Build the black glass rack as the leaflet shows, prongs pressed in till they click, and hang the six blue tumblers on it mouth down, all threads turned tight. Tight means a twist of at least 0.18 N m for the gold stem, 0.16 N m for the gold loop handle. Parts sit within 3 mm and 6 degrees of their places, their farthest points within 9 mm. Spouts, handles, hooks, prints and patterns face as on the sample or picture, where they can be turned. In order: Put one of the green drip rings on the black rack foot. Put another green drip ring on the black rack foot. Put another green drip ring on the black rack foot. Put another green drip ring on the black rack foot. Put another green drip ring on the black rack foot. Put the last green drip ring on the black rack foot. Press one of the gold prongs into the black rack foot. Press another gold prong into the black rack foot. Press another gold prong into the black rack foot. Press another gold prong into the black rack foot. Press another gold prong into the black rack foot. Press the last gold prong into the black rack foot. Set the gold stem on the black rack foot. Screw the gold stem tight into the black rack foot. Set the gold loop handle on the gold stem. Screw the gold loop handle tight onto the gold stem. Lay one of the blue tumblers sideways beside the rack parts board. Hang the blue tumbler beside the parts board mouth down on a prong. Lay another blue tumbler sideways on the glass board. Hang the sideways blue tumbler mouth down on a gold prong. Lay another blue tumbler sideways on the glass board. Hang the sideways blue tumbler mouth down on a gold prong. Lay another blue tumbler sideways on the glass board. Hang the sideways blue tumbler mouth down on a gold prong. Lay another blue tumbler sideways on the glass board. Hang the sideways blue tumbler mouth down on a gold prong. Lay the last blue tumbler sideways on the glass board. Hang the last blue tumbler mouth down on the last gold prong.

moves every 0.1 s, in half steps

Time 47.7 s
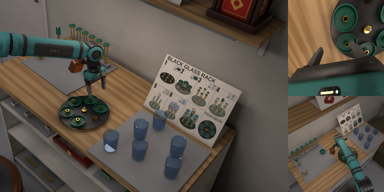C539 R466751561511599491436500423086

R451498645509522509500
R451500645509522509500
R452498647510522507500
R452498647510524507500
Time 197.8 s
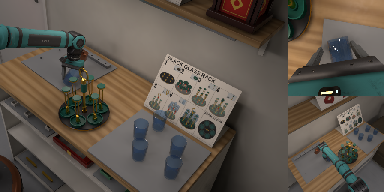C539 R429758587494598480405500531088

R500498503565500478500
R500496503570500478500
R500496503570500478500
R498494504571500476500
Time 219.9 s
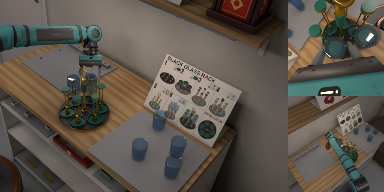C539 R460729550507579439401500488070

R497464507503502500500
R496430512507504500500
R500400514520514501500
R509394506536522502500
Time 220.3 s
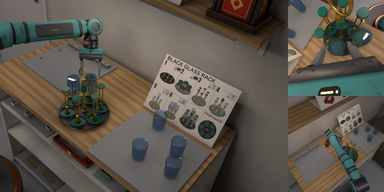C539 R460719552505583444400500492070

R537420483552532500500
R567456463560536499500
R594488446563538495500
R611508439563540492500
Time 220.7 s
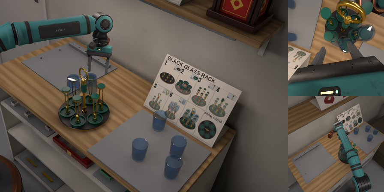C539 R471712547497596473401500512070

R617516434562540488500
R619520433562540483523
R622526433561538479500
R622532433559538476500
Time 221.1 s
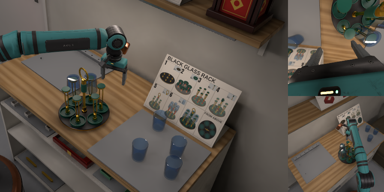C539 R491716537503600508406500534093

R624538432558538474500
R622544431555538471500
R621550432553538467500
R621554432549538465500
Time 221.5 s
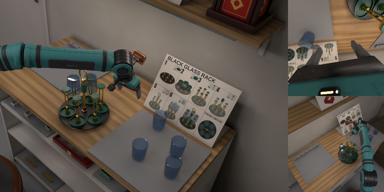C539 R511723526522591536415499553093

R619558433548536464500
R619560433545536463500
R616560432543536460500
R610560434540536460500
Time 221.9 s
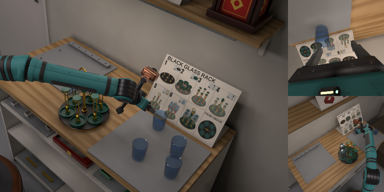C539 R531733516547572550428499569093

R585562447534532461500
R555562464526526467500
R525544480515518477500
R507524493
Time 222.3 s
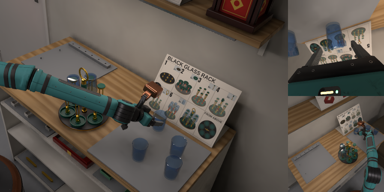C539 R541742510565555552438500578093

hold
hold
hold
hold
R509516509
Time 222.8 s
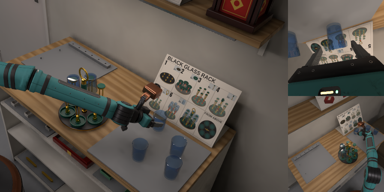C539 R541742510566554552438500579093

R523536518
R535556529
R540564533
R538558532
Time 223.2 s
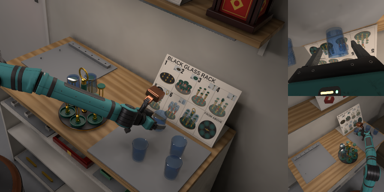C539 R545750513566555552438500579093

R533550526
R522532517
hold
hold
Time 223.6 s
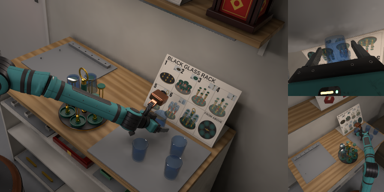C539 R550757517566555552438500579093

hold
R498496501500500500460
R498496501500500500460
R497496500500500500460
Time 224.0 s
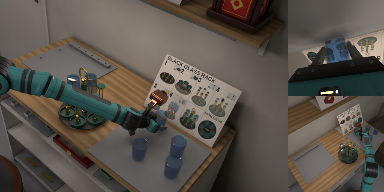C539 R550757517566555551438500579063

R497496500500500500490
R496494498500500500490
R487478495494498509490
R473462490488496518500
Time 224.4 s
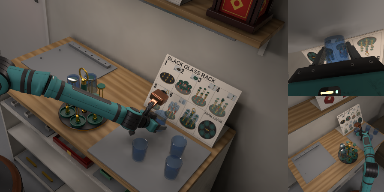C539 R550756517565557551438500578063

R452456480476494532500
R435460470466494541500
R425470463457492550500
R421474458452492553500
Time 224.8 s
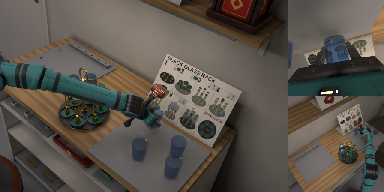C539 R540751513547578541435500576063

R419478455452492556500
R415482452450492555500
R415488452450492555500
R415496452449492553500
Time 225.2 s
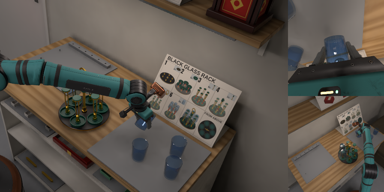C539 R527749505519596518431500573063

R414504455448492554500
R414512455448492554500
R416516454448490554500
R416520454447490553500
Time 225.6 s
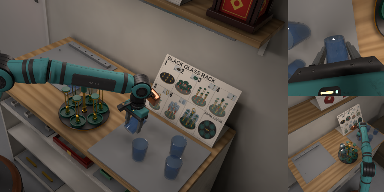C539 R513751498490599489428500569063

R421520458449490549500
R429520462455492544500
R447524474467494533500
R466530483479496519500
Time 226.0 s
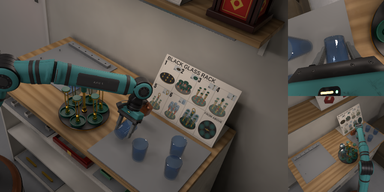C539 R503755492470589466425500566063

R483526493490498510500
hold
hold
hold
